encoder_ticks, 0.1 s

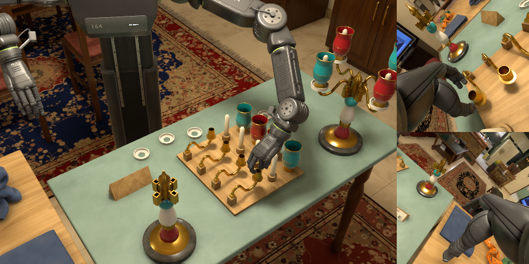R joints 116 66 -110 122 83 -54 31, 484 -199 393, 0 0 -100, 87 50 0, 81, tips 13 -10 103, 18 89 104, 3 90 105, -11 90 102, -24 88 86. L joints 60 64 -89 64 133 -49 -85, 506 414 120, 0 0 -100, -51 86 0, 39, tips 12 -14 104, 20 -65 105, 5 -65 105, -8 -34 55, -18 -33 50. Torso joints 819. Base. Camera 1412 151 1090, -74 6 -67, 9 100 -1
3369,2798,794,3440,2989,1429,2396,81,13,-10,103,18,89,104,3,90,105,-11,90,102,-24,88,86,2733,2774,1033,2772,3560,1491,1075,39,12,-14,104,20,-65,105,5,-65,105,-8,-34,55,-18,-33,50,819,0,0,2048

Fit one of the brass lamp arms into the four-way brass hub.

3369,2799,794,3440,2990,1429,2396,81,13,-10,103,18,89,104,3,90,105,-11,90,102,-24,88,86,2707,2751,1041,2741,3573,1499,1050,37,12,-16,104,20,-62,105,5,-62,105,-8,-34,55,-18,-33,49,819,0,0,2048
